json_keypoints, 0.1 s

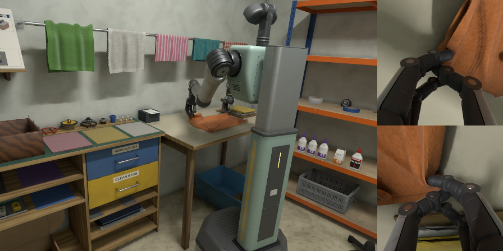R 699 -299 797, 3 2 -100, 95 30 4, 0, tips 0 6 138, 23 -8 140, 0 15 149, -23 -11 139. L 673 55 807, 3 2 -100, -95 -31 -4, 0, tips 0 -5 139, 23 9 140, 0 -14 149, -23 10 139. Base. Camera -973 927 1286, 85 -44 -29, -45 -89 6
{"right": {"points": [695.0, -301.6, 916.5, 689.1, -302.0, 796.2, 708.2, -295.9, 796.9], "thumb": [0.0, 6.2, 138.0], "index": [23.0, -8.0, 140.1], "middle": [0.0, 15.3, 149.2], "ring": [-23.0, -10.7, 139.3]}, "left": {"points": [669.5, 52.6, 927.3, 663.8, 51.5, 807.0, 682.8, 57.7, 807.7], "thumb": [0.0, -4.8, 139.4], "index": [23.0, 9.1, 139.7], "middle": [0.0, -13.7, 148.8], "ring": [-23.0, 9.7, 138.9]}, "base": [0.0, 0.0, 0.000]}

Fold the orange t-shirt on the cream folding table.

{"right": {"points": [695.3, -301.7, 916.9, 689.3, -302.1, 796.7, 708.3, -296.1, 797.4], "thumb": [0.0, 22.2, 127.0], "index": [23.0, -11.3, 138.3], "middle": [0.0, -12.8, 137.1], "ring": [-23.0, -11.6, 138.4]}, "left": {"points": [669.0, 52.7, 928.2, 663.0, 51.7, 807.9, 682.1, 57.8, 808.6], "thumb": [0.0, -22.6, 126.2], "index": [23.0, 10.4, 138.8], "middle": [0.0, 13.5, 136.7], "ring": [-23.0, 11.0, 138.5]}, "base": [0.0, -0.1, 0.000]}
